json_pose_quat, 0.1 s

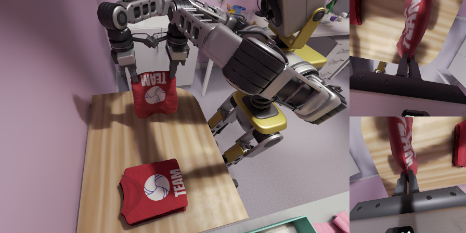R 520 -103 1068, -14 0 -99, 6 100 -1, 7. L 379 -93 1069, 8 -1 -100, -7 -100 0, 6. Base. Camera 533 403 1455, -21 -59 -78, -96 28 5
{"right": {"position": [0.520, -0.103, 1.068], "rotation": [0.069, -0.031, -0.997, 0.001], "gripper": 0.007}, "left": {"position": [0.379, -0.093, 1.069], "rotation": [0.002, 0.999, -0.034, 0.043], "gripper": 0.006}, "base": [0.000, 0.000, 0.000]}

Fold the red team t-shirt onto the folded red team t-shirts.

{"right": {"position": [0.519, -0.103, 1.085], "gripper": 0.005}, "left": {"position": [0.379, -0.093, 1.085], "rotation": [0.001, 0.999, -0.034, 0.042], "gripper": 0.005}}
